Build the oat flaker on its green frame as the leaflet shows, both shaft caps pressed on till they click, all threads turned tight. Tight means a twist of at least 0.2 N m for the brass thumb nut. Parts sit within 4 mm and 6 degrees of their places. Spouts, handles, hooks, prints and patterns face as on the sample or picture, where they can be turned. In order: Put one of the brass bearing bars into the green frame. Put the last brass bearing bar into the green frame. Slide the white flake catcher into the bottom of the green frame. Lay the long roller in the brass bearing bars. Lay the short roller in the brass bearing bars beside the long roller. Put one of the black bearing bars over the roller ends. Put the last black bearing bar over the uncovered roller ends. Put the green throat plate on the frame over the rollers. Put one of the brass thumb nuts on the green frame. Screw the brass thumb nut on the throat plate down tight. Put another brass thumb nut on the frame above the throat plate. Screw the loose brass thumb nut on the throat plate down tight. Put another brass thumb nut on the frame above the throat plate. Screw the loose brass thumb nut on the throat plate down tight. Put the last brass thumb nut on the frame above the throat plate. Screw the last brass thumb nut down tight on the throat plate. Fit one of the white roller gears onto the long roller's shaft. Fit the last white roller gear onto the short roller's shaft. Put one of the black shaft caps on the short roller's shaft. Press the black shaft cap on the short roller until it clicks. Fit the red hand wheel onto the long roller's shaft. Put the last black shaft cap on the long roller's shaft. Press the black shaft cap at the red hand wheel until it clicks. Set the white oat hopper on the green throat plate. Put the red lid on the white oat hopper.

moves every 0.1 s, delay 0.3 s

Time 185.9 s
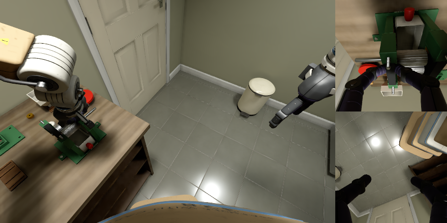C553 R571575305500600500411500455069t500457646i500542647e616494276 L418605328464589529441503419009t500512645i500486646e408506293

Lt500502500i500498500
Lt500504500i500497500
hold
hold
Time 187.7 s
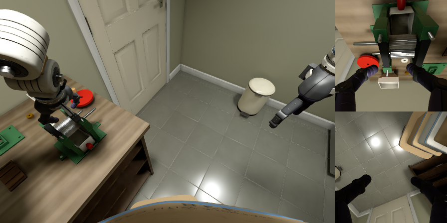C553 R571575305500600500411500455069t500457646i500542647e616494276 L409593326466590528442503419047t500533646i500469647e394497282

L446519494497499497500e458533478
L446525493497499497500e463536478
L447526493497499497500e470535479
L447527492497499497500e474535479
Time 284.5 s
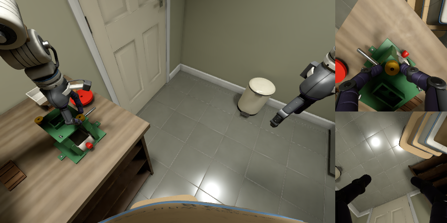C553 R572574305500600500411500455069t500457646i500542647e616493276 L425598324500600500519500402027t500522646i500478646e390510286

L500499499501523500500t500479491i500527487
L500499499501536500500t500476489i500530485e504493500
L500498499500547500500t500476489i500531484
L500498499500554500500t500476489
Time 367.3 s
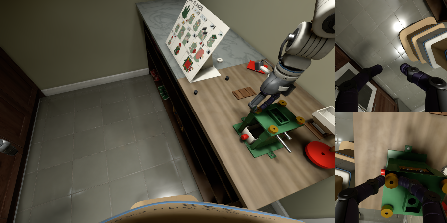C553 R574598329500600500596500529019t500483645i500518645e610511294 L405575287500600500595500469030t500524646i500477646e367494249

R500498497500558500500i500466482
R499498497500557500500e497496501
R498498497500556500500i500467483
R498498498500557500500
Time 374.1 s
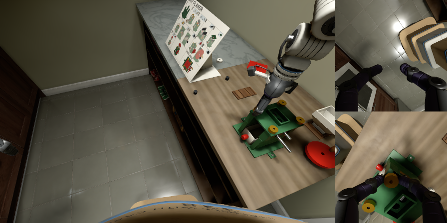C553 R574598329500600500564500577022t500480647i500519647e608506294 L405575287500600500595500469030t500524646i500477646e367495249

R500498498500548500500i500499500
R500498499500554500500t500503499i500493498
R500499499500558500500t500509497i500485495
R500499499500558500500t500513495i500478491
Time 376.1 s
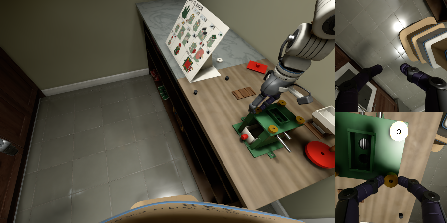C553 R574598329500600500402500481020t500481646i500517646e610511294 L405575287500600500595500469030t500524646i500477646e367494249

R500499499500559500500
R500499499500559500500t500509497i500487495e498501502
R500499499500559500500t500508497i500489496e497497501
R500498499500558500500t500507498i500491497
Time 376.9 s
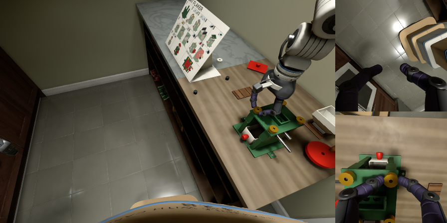C553 R574598329500600500481500598020t500481646i500517647e610510294 L405575287500600500595500469030t500524646i500477646e367494249

hold
R500499499500500500500i500491497
Rt500509497i500487495
Rt500508497i500489496
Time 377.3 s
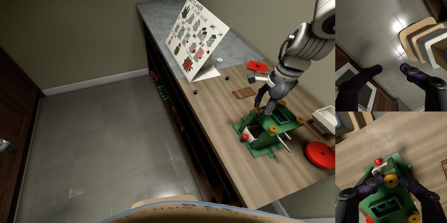C553 R574598329500600500523500597021t500481646i500518646e611511294 L405575287500600500595500469030t500524646i500477646e367494249

R500498499500498500500t500503499i500496499
R500498499500494500500t500499500i500502500
R500498499500483500500t500496500i500504500
R500499499500470500500t500496500i500504500
R500499499501456500500
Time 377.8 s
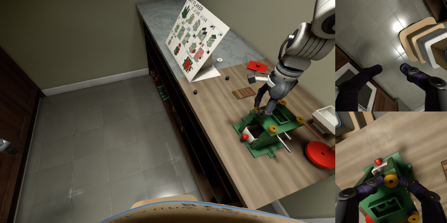C553 R574598329500600499521501598021t500481646i500518646e611511294 L405575287500600500595500469030t500524646i500477646e367494249

R500499499501447500500i500502500e497495500
R500498498500442500500
R500498498500440500500
R500498499500440501500e496495501
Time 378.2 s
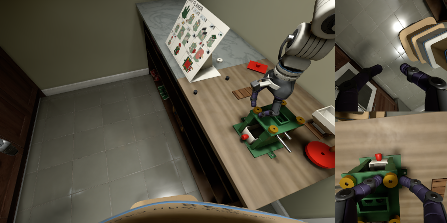C553 R574598329500600500473500596029t500477646i500522646e610511294 L405575287500600500595500469030t500524646i500477646e367494249

R501499499500440500500
R500499499500441500500
R500499499500440500500e496494501
R500499499500440501500
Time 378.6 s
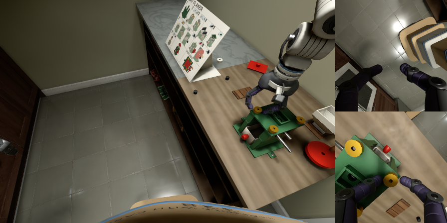C553 R574598329500600500406500533030t500477646i500523646e609508294 L405574287500600500595500469030t500524646i500477646e367494249

R500499499500440500500
R500499499500441500500e499502502
R500498499501439500500
R500498498500441501500
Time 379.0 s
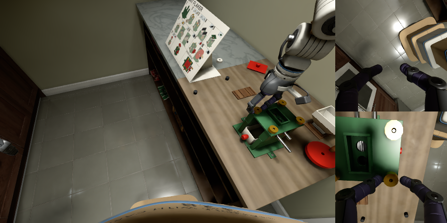C553 R574599329500600499413499451030t500477646i500523646e609506294 L405575287500600500595500469030t500524646i500477646e367495249

R500499498500441500500e499501501
R500499499500440500500
R500499499500441500500
R500498499501442501500
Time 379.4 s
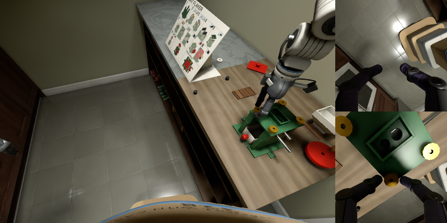C553 R574598329500600499481499402030t500477646i500523646e609507294 L405575287500600500595500469030t500524646i500477646e367494249

R500498498501440501500e501502500
R500499499500440500500
R501499499500440500500
R500499499500440500500e499502502
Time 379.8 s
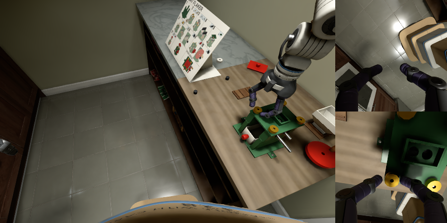C553 R574598329500600500553500415030t500477646i500523646e609506294 L405574287500600500595500469030t500524646i500477646e367494249

R500498498500440501500
R500499499500440501500
R501499499501441500500
R500499499501440500500
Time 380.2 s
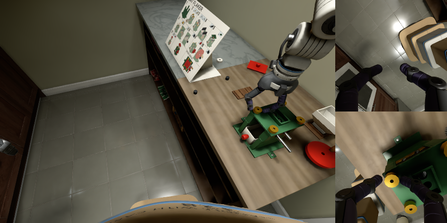C553 R574598329500600499599500485030t500477646i500523646e609507294 L405575287500600500595500469030t500524646i500477646e367494249

R500498499500443500500
R500498499500464500500
R500499498500486500500
hold
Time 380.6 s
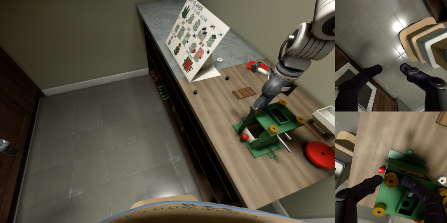C553 R574598329500600500577500564030t500477646i500523646e609506294 L405575287500600500595500469030t500524646i500477646e367494249

hold
R501499499500502500500t500505500i500495500
R501499499500503500500
R500499499500506500500
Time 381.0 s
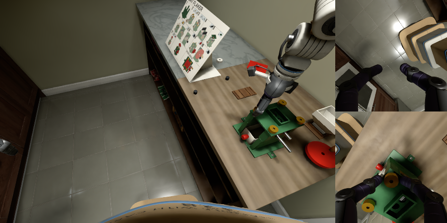C553 R574598329500600500561500579030t500477646i500523646e608505294 L405575287500600500595500469030t500524646i500477646e367494249

R500498499500511500500t500507498i500490497
R500498499500523500500t500514494i500479491e499500501
R500499499500536500500t500517492i500475488
R500499498500547500500t500514494i500479491
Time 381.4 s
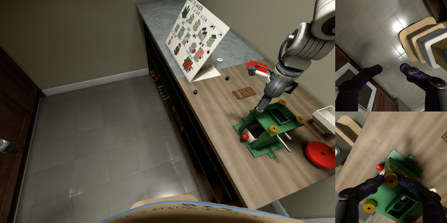C553 R574598329500600500568500574022t500481646i500519647e608506294 L405575287500600500595500469030t500524646i500477646e367494249

R500498498500554500500t500514494
R500498498500557500500t500515494i500478491e500503501
R500498498500558500500
R500498498500558499500
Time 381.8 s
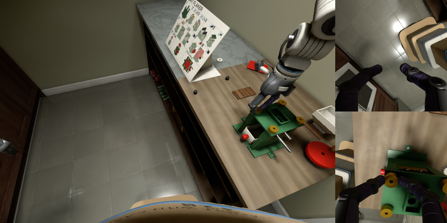C553 R574598329500600499596500529018t500482645i500517646e609507294 L405575287500600500595500469030t500524646i500477646e367494249

R500498498500558499500
R500498498500558500500
R499498498500558500500t500514495i500479492e501503501
R499498499500558500500
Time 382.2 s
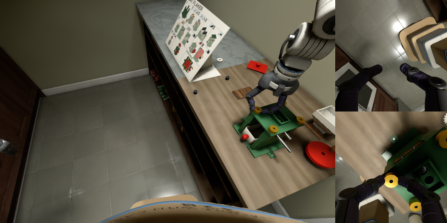C553 R574598329500600499585500448018t500482645i500517646e610509294 L405574287500600500595500469030t500524646i500477646e367494249

R499498499500559499500t500513495i500481492
R499499499500559500500t500512496i500482493e499503502
R499499499500559500500t500510496i500485494e497496501
R499498499500559500500t500509497i500486495
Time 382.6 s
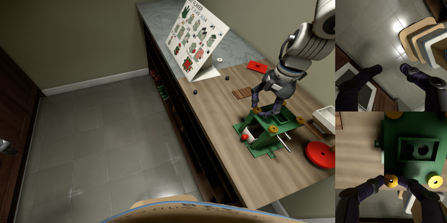C553 R574598329500600500520500402019t500482646i500517646e610511294 L405575287500600500595500469030t500524646i500477646e367494249

R499498499500559500500t500508497i500487495
R499499499500559500500i500488496e499503502
R500499499500558500500t500507497i500489496e497497501
R500498499500559500500i500490496
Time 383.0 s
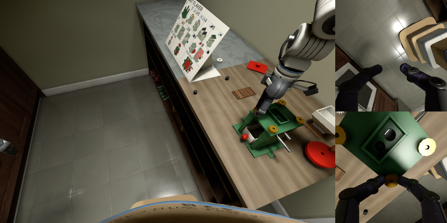C553 R574599329500600500431500427019t500482646i500517646e611512294 L405575287500600500595500469030t500524646i500477646e367495249

R500498500500559500500t500507498e498500501
R500499500500559500500t500509497i500487495
R500498499500559500500t500511496i500485494e497500502
R500498499500559500500i500484494e497496501
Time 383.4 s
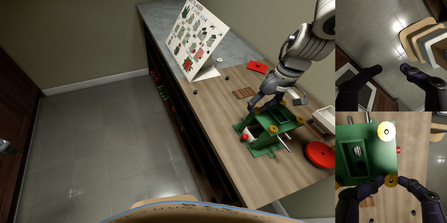C553 R574598329500600500400500502020t500482646i500518646e611511294 L405575287500600500595500469030t500524646i500477646e367494249

R500499500500559500500
R500499499500558500500i500485494
R501498499500559500500e500503501
R501498499500559500500t500510496i500486495
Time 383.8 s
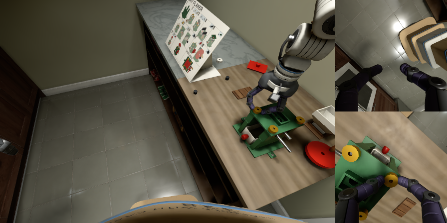C553 R574599329500600500435500576019t500482646i500517646e610511294 L405575287500600500595500469030t500524646i500477646e367494249

R500499499500554500500
R500499499500535500500
R501498499500514500500t500510497i500487495
hold
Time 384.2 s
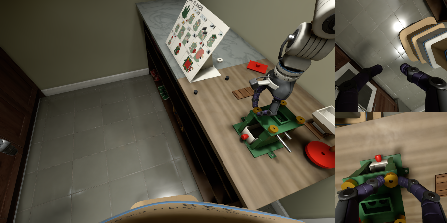C553 R574598329500600500502500600019t500482646i500517646e611512294 L405574287500600500595500469030t500524646i500477646e367494249

hold
R500499498500498500500t500505498i500493498
R500499498500494500500t500500499i500499500
R500499499500483500500t500498500i500502500
R501499499500470500500t500496500i500504500e497495501
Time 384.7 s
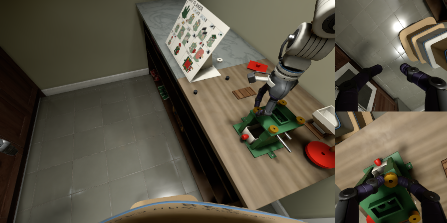C553 R574598329500600500524500597019t500482646i500517646e611513294 L405574287500600500595500469030t500524646i500477646e367494249

R500498499500456500500
R500498498500447500500
R500499498500442501500
R500499499500441501500t500499500i500501500e498495500
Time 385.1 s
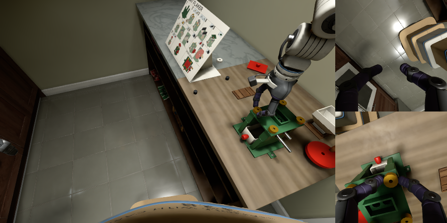C553 R574599329500600500492500600026t500478646i500520646e611512294 L405575287500600500595500469030t500524646i500477646e367494249

R501499499501441500500i500501500
R500498499501440500500i500501500
R500499498500441500500e495494501
R500499499500441500500
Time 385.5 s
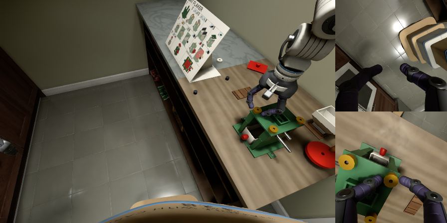C553 R574599329499600500421500561029t500477646i500522647e610510294 L405575287500600500595500469030t500524646i500477646e367495249

R500498499500442500500
R500498499500440500500
R500499499500440500500e497494500
R500499499500440501500e500499500
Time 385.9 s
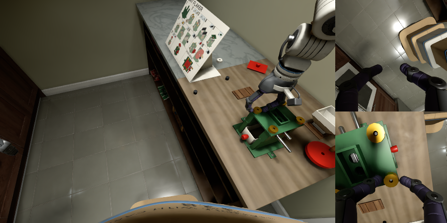C553 R574599329500600500400500491030t500476646i500523647e610508294 L405575287500600500595500469030t500524646i500477646e367494249

R500498499500441501500
R500499499501440500500
R500499498501440500500
R500499498500440500500e499500501
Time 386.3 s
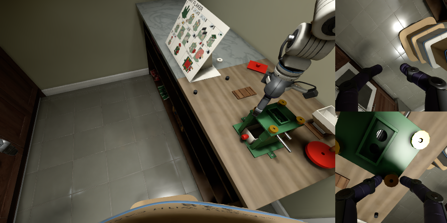C553 R574598329500600499441499419030t500476646i500523647e609507294 L405575287500600500595500469030t500524646i500477646e367494249

R500498499500440500500
R500499499500440500500
R500499499501440501500
R500498499501441501500e501504501
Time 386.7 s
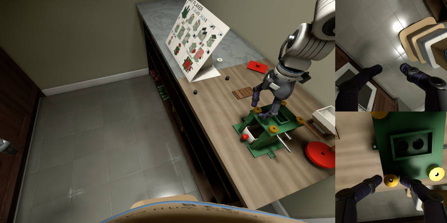C553 R574598329500600499533499406030t500476646i500523647e609507294 L405575287500600500595500469030t500524646i500477646e367494249

R501498499500441500500
R501499499500441500500
R500499499500440500500
R500499498500440500500e500502501
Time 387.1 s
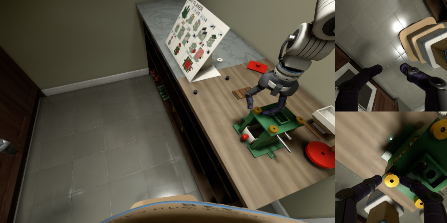C553 R574598329500600500589500454030t500476646i500523647e609507294 L405575287500600500595500469030t500524646i500477646e367494249

R500499498500440501500i500501500
R500499499500444501500
R500498499501464500500
hold
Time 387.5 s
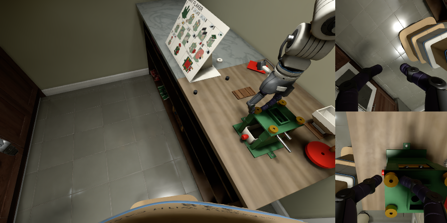C553 R574598329500600499589500546030t500476646i500522646e609507294 L405575287500600500595500469030t500524646i500477646e367494249

R500499499500498500500
hold
hold
R500498499500501500500t500505500i500495500
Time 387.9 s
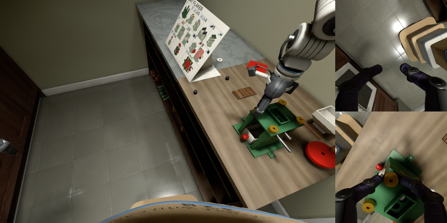C553 R574598329500600500562500579030t500476646i500523646e609506294 L405574287500600500595500469030t500524646i500477646e367494249

R500498498500503500500
R500499498500506500500t500505500
R501499499500511500500t500503499i500496499
R501499499500523500500t500511496i500482493
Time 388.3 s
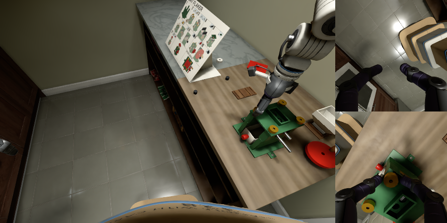C553 R574598329500600500562500579029t500477646i500523646e609506294 L405575287500600500595500469030t500524646i500477646e367494249

R501499499500536500500t500519491i500471486
R500499499500547500500t500520491i500471486
R500499499500555500500t500520491e499503502
R500498499500558500500t500519492i500473488
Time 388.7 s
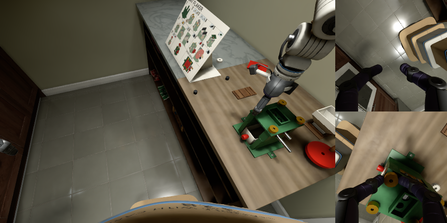C553 R574598329500600499579500561020t500481646i500518646e609508294 L405575287500600500595500469030t500524646i500477646e367494249

R500498499500558499500
R500498499500559499500i500474488
R500498499500558500500
R500499499500559500500t500517493i500475489e500503501
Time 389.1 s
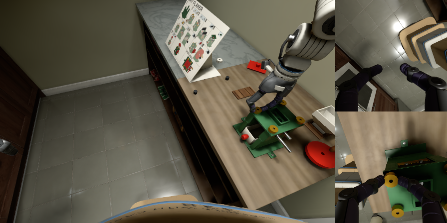C553 R574599329499600499599501487018t500482645i500517646e610510294 L405575287500600500595500469030t500524646i500477646e367494249

R500498499500559500500t500516494i500476490
R500498499500559499500t500515494i500477490e499499501
R500499499500558499500e497495501
R500499499500558500500t500514494i500479491
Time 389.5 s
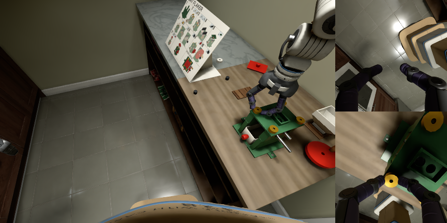C553 R574599329499600499566500424018t500483645i500517646e611511294 L405574287500600500595500469030t500524646i500477646e367494249

R500499499500558500500t500513495i500480492
R500499499500559500500t500512495i500481492
R500498499500558500500e497497501
R499499499500558500500t500512496i500482493
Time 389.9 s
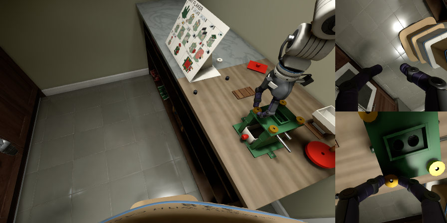C553 R574599329500600500487500401019t500482645i500518646e611511294 L405575287500600500595500469030t500524646i500477646e367494249

R499499499500559500500e497499502
R500499499500558500500
R500499499500558500500e498498501
R500499499500559500500t500511496i500484494
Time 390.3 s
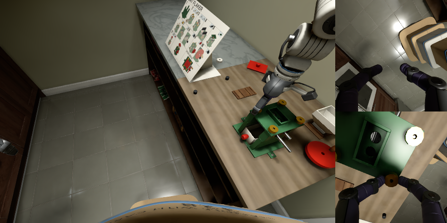C553 R574599329500600500412500453019t500482646i500517646e611511294 L405574287500600500595500469030t500524646i500477646e367494249

R500498499500559500500e498499501
R500499500500558500500t500510496i500485494
R500499500500558500500e498501502
R500499499500558500500i500486495e498497501
